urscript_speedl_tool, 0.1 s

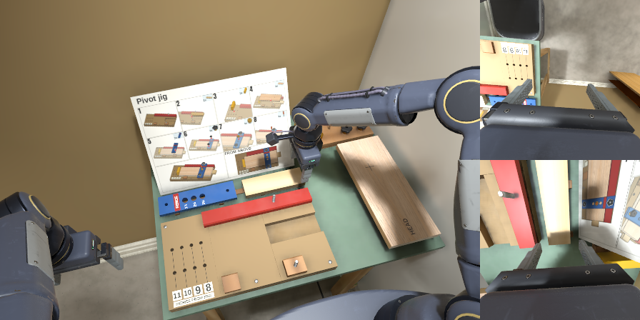R 138 738 488, 0 100 0, -23 0 97, 75. L -322 600 167, 0 100 0, -97 0 -23, 110. Base. Camera 1673, -3 82 57, 100 4 0

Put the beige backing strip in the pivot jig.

speedl(in_tool([-0.005, 0.003, 0.016, 0.00, 0.00, 0.00]), a=5) # right
rq_move(81) # right
speedl(in_tool([0.000, 0.000, 0.000, 0.00, 0.00, 0.00]), a=5) # left
rq_move(0) # left
set_base([0.000, 0.000, 0.00])
